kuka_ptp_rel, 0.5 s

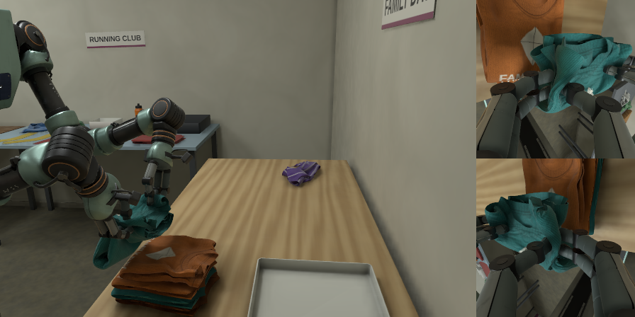R joints 23 -6 89 32 -107 103, 529 -67 219, 0 58 -82, 1 -82 -58, 2, tips 0 -10 143, 12 9 145, -12 10 145. L joints 22 -6 90 31 -107 103, 527 63 218, 1 -58 -81, 1 -81 58, 1, tips 0 9 143, 12 -9 145, -12 -9 145. Torso joints 856. Base. Camera 939 -704 565, -23 93 -28, 97 24 -3

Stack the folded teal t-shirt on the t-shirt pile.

R: PTP_REL {A1 0.26, A2 -1.44, A3 -1.14, A4 -0.33, A5 1.07, A6 -0.04}
R: GRIP(0.0)
L: PTP_REL {A1 0.39, A2 2.20, A3 -0.41, A4 2.22, A5 0.02, A6 0.00}
L: GRIP(0.0)
